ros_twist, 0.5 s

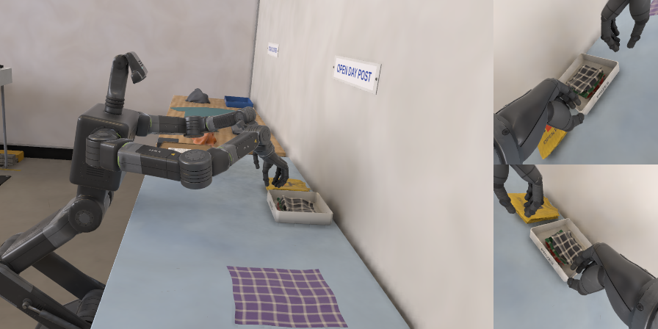R 632 -73 153, -4 10 -99, 91 42 0, 16, tips 15 31 125, 21 62 126, 4 63 125, -13 63 121, -28 65 110. L 622 127 153, -4 -9 -99, -91 42 0, 17, tips 15 -31 124, 21 -62 125, 4 -63 126, -12 -63 122, -28 -64 110. Base. Camera 336 -1647 674, 12 95 -28, 99 -10 10

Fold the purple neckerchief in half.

right_twist: {linear: {x: 0.000, y: -0.001, z: 0.000}, angular: {x: 0.00, y: 0.00, z: 0.00}}
right_gripper: {position: 0.016}
right_thumb: {thumb_x: 0.000, thumb_y: 0.000, thumb_z: 0.000}
right_index: {index_x: 0.000, index_y: 0.000, index_z: 0.000}
right_middle: {middle_x: 0.000, middle_y: 0.000, middle_z: 0.000}
right_ring: {ring_x: 0.000, ring_y: 0.000, ring_z: 0.000}
right_little: {little_x: 0.000, little_y: 0.000, little_z: 0.000}
left_twist: {linear: {x: 0.000, y: -0.001, z: 0.000}, angular: {x: 0.00, y: 0.00, z: 0.00}}
left_gripper: {position: 0.016}
left_thumb: {thumb_x: 0.000, thumb_y: 0.000, thumb_z: 0.000}
left_index: {index_x: 0.000, index_y: 0.000, index_z: 0.000}
left_middle: {middle_x: 0.000, middle_y: 0.000, middle_z: 0.000}
left_ring: {ring_x: 0.000, ring_y: 0.000, ring_z: 0.000}
left_little: {little_x: 0.000, little_y: 0.000, little_z: 0.000}
cmd_vel: {linear: {x: -0.013, y: -0.121}, angular: {z: 0.005}}
